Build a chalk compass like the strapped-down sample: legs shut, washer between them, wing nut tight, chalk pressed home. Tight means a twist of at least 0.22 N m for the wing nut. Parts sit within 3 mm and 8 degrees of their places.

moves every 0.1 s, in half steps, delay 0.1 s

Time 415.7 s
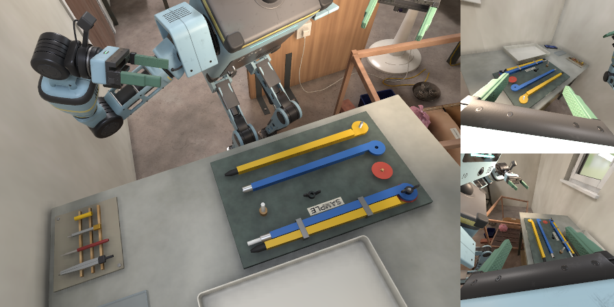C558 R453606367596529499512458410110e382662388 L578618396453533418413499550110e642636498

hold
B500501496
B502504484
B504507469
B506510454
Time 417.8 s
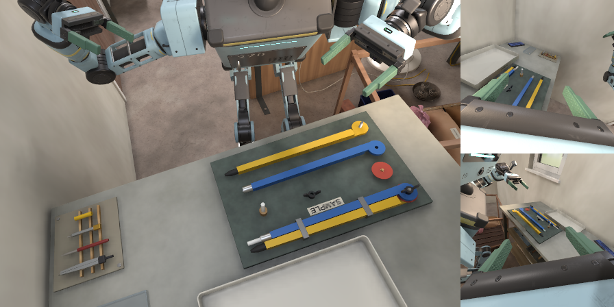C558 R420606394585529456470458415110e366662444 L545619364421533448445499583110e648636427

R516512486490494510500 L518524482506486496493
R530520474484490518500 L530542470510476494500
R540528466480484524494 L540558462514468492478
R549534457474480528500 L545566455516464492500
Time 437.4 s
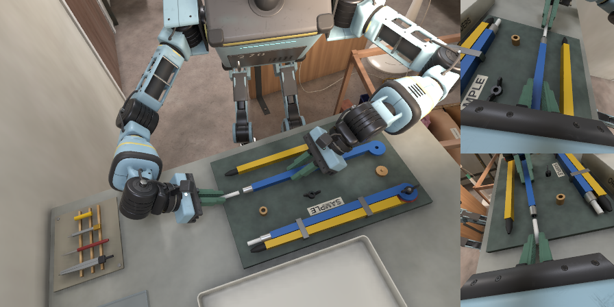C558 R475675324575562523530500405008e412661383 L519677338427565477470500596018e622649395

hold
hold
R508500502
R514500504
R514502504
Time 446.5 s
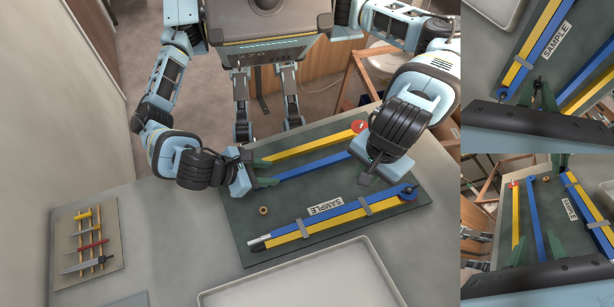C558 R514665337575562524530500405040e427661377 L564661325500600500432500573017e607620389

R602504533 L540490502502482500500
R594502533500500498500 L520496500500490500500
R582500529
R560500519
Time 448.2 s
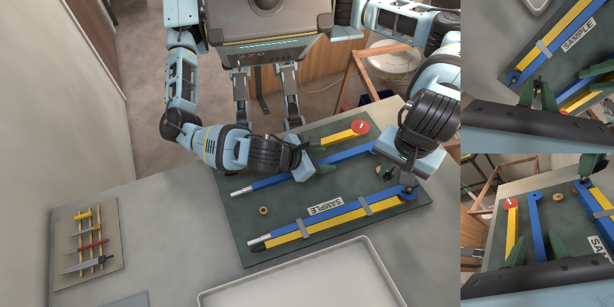C558 R545674347576560525531500405046e444667377 L571659325500600500424500565017e610619390

R500506500
hold
R500500500500500500460
R500500500500500500460
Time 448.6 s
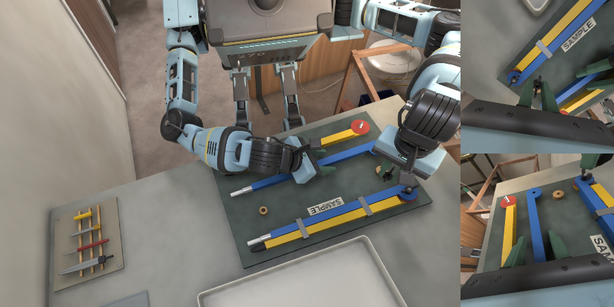C558 R545675347576560525531500405044e444667377 L571659325500600500424500565017e610619390

R500498500500500500463
hold
hold
R500500500
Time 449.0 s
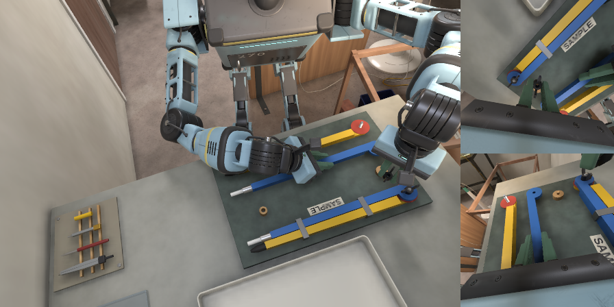C558 R545675347576560525531500405018e444667377 L571659325500600500424500565017e610619390

hold
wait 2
R500484500
R500468500
R500462500
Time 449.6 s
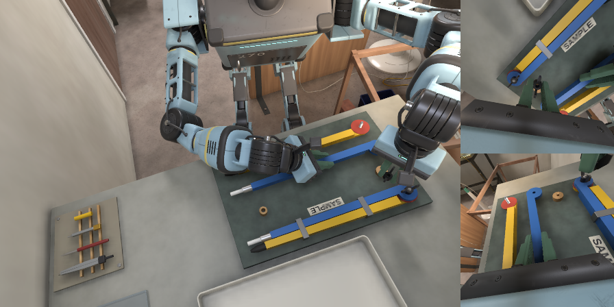C558 R545672347576560525531500405018e444665376 L571659325500600500424500565017e610619390

R500468500
R500480500
hold
hold
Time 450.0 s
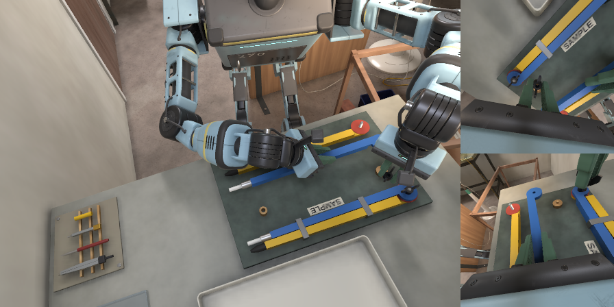C558 R545668347576560525531500405018e444663375 L571659325500600500424500565017e610619390

R494494518500502500500
R488490540500504500500
R479490564500508500500
R473492584500510500500
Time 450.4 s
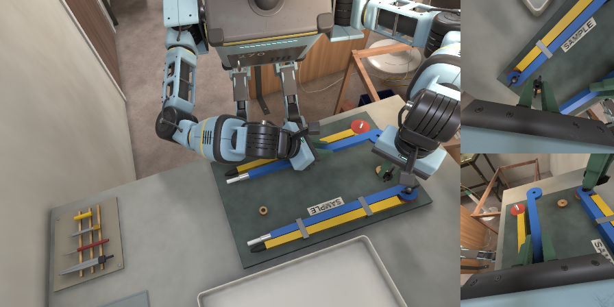C558 R542666355577560522528500404018e438665376 L571659325500600500424500565017e610619390

R471498592502510500500
R471506588502508500500
R479512568500506500500
R487512544
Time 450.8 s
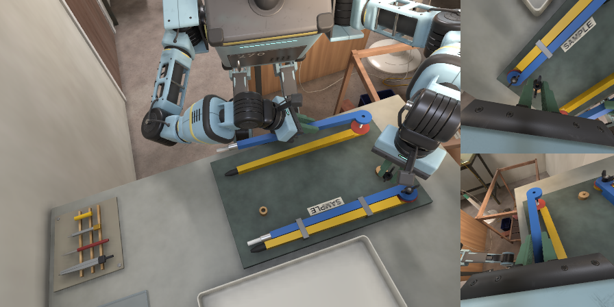C558 R537667374578560517521500402018e427669380 L571659325500600500424500565017e610619390

R494506522
hold
R500500500
hold
hold
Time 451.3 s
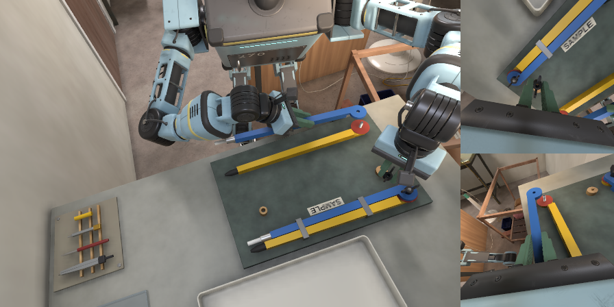C558 R536668377578560517521500402018e425670381 L571659325500600500424500565017e610619390

R502500486
R504500472
R504500470
R504500474
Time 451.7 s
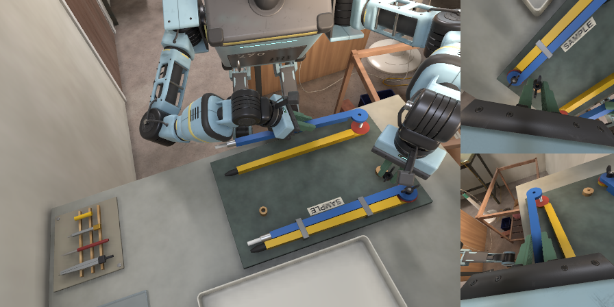C558 R537668372578560517521500402018e427670380 L571659325500600500424500565017e610619390

R508508484500502500500
R510516496
R510522500
R508522502e500506500
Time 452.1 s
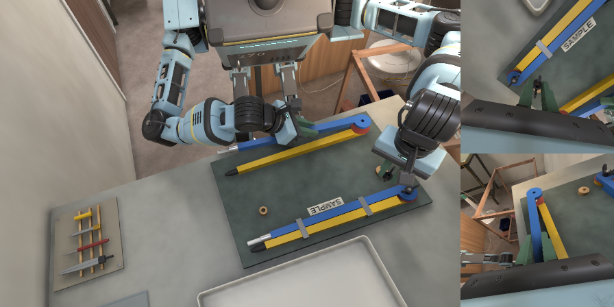C558 R538671370578560517521500402018e428671380 L571659325500600500424500565017e610619390

R504524500 Le500496502
R500520500
R500512500
R500506500
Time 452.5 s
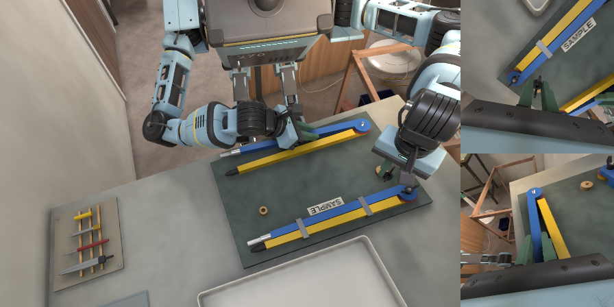C558 R539675370578560517520500402018e428673381 L571659325500600500424500565017e610619390

R500502500
hold
R500500500500500500510 L500500504
R500500500500500500506 L500504522
L501508544
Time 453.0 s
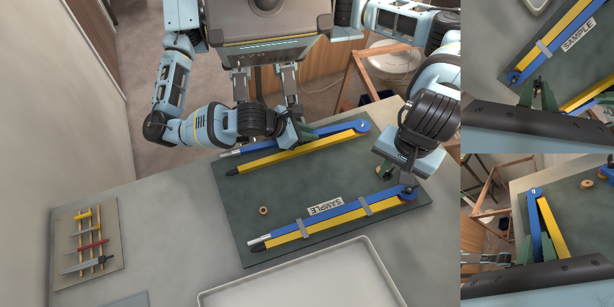C558 R539675370578560517520500402024e428673381 L571659326500600500424500564017e612619391

L501512574
L501516600
L503520616e571504555
R500498502 L503520620502502500500
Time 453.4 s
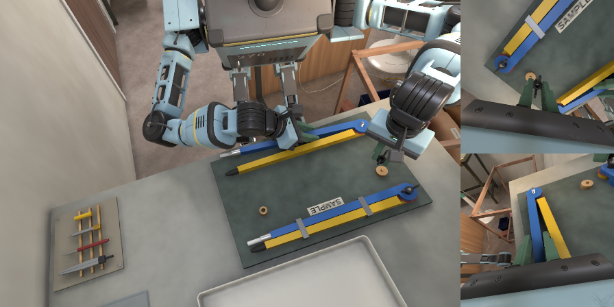C558 R539675370578560517520500402024e428673381 L571662343500600499424500565017e626620401

R500484500 L501520616
R500470498500500500519 L501520604
R502470492500498500500 L501514580
R504476488500494502539 L501510554
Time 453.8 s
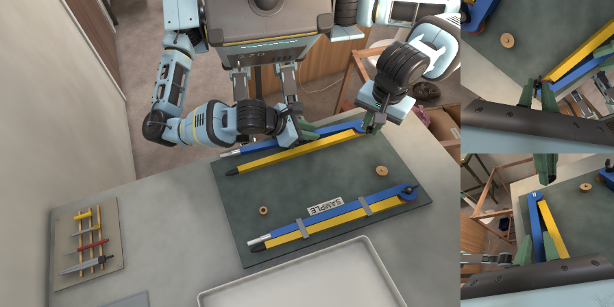C558 R539671370578560517521500402033e429670380 L572667367500600499424500565017e636623411

R506484484500494502500 L500506526
R506494482498494502515 L500502508
R504510486
R500526492
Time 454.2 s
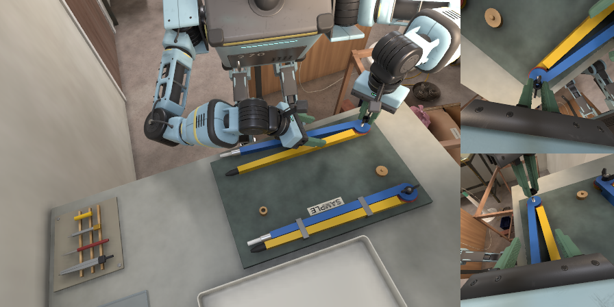C558 R540669366577561520525500403070e432668378 L572668372500600500424499565017e637623412

R500532498
R500528500500500500466
R500516500
hold
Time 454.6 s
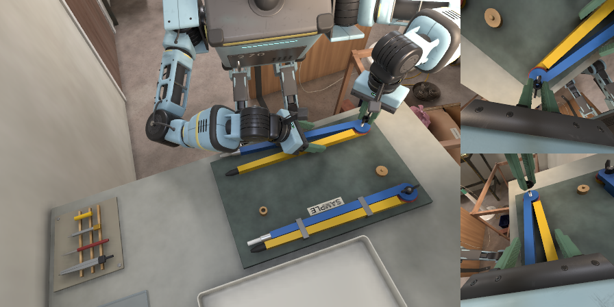C558 R540675366576561520525500403055e431671379 L572668372500600500424499565017e637623412

hold
hold
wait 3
R500502500500500500494
hold
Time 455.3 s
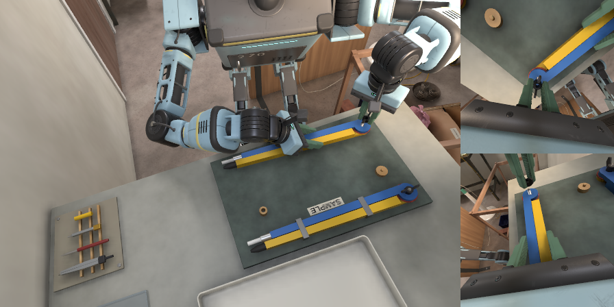C558 R540675366577561520525500403038e431671379 L572668372500600500424500565017e637623412

R500504500
hold
R500504500500500500505
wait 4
L498506502500502498500
L494510502500504498500e498496498
L496514502500504500500e498496500
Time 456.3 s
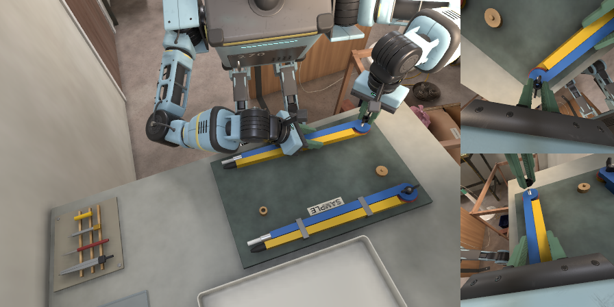C558 R540675366577561520525500403038e431671379 L572668372500600500425500566017e637623412

R500504500500500502500 L500516500
L500516500
L500516500
L500510500
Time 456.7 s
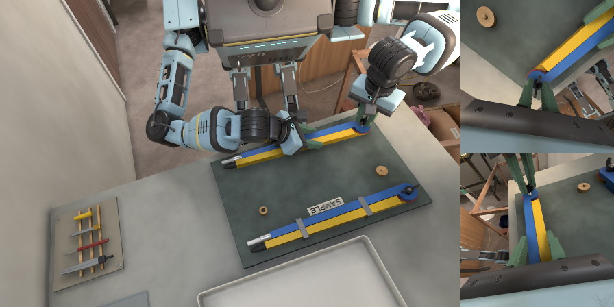C558 R540675366577561520525500403038e431671379 L571672372500600500426500567017e637624412

hold
hold
L500504500500546500500
L500502500498594500500
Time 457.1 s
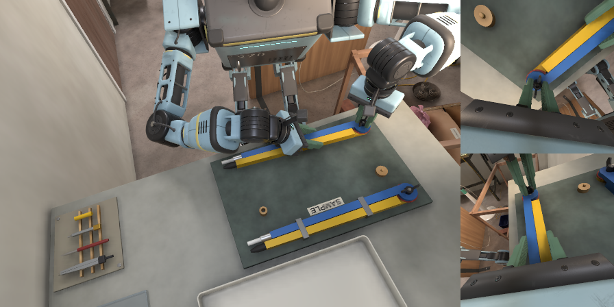C558 R540675366577561520525500403038e431671379 L571672372500600500435500576017e637625412

L500502500498610500500e500510498
L500502500498612498500
L500502500498614498500
L500502500500614498500e500510496
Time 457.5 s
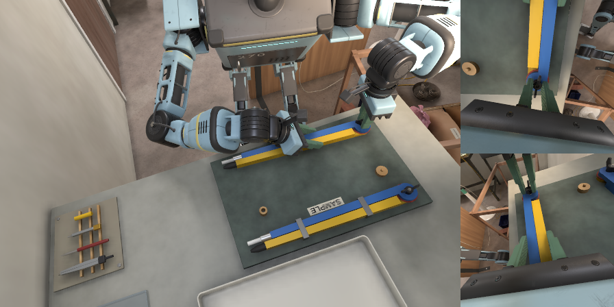C558 R540675366577561520525500403038e431672379 L571672372500600500512500599017e637627411

L500502500500614500500
L500502500500612500500e500504500
L500502502498612498500
L500502502498604498529
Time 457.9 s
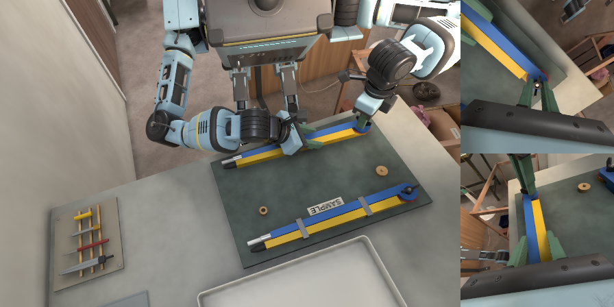C558 R540675366577561520525500403038e431671379 L571672372500600500582500557017e637629411

L500502500500566500500
L500500500500524500500
L500500500
hold
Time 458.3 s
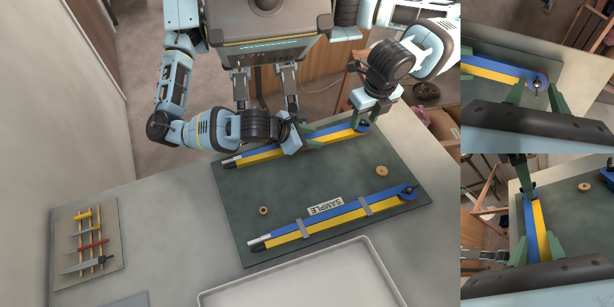C558 R540675366577561520525500403038e431671379 L571672373500600500595500530046e637630410

hold
L494494476500488500500
L485490452500476500500e474486470
L475494446500472500500e470484466
L467500456500472502500
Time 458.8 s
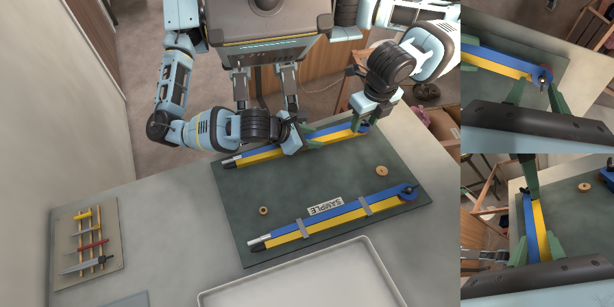C558 R540675366576561520525500403038e431671379 L569671366500600500591500541046e633628405

L456504489500472502500
L448502525500472500500
L465500550500472500500
L493500560500472502500
